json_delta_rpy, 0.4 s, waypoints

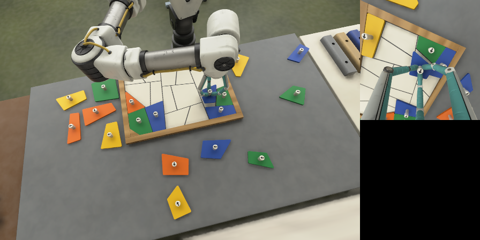R 504 -114 58, 0 -1 -100, 95 -32 0, 10, tips 0 -11 199, 10 6 199, -9 6 199. Base. Camera 814 -352 700, -36 12 -92, 41 91 -4

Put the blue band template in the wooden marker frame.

{"arm": {"position": {"x": -1.1, "y": 1.2, "z": -13.6}, "rotation": {"roll": 0.5, "pitch": -0.1, "yaw": 0.4}, "grip": 0.00, "thumb": {"thumb_x": 0.0, "thumb_y": 4.8, "thumb_z": -1.0}, "index": {"index_x": -7.0, "index_y": -3.7, "index_z": -2.2}, "middle": {"middle_x": 6.4, "middle_y": -4.0, "middle_z": -2.1}}, "base": {"forward": 0.0, "left": 0.3, "turn_left": 0.0}}
